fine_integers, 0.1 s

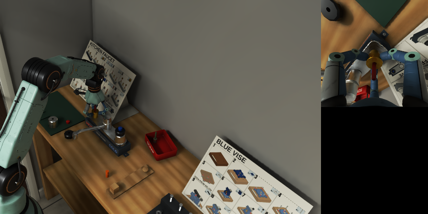R 484 180 83, 0 0 -100, 99 13 0, 30, tips 0 -24 132, 21 10 132, -19 11 132. Base. Camera -189 -810 1125, 59 50 -63, 71 -70 11
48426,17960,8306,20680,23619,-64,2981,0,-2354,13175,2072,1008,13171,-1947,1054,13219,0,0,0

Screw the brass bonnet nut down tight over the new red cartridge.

48497,18028,8406,25709,18033,-71,1489,0,-1580,12759,806,487,12406,-743,359,12429,-16,17,0
